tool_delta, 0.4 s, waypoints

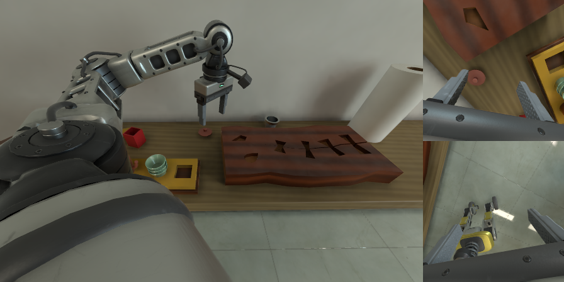R 372 24 -82, 0 100 0, 64 0 -77, 110. L 4 260 421, -5 100 5, -68 0 -73, 82. Base. Head 50 41. Camera 402, 0 66 75, 100 0 0

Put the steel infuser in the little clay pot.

R499500500500500500500 L500501499500500500500 B558500500 E500499
